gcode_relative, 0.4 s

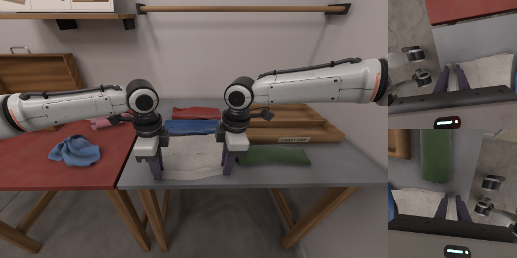R 481 -104 14, 1 0 -100, -100 -1 -1, 23. L 463 111 14, 0 0 -100, 100 0 0, 23. Base. Camera 156 0 414, 80 0 -60, 0 -100 0

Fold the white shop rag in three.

T1 G91 G1 X4.0 Y0.6 Z-0.5 A0.1 B-0.1 C0.1 S17.3
T2 G91 G1 X3.8 Y-0.7 Z-0.6 A-0.1 B-0.1 C0.0 S17.0
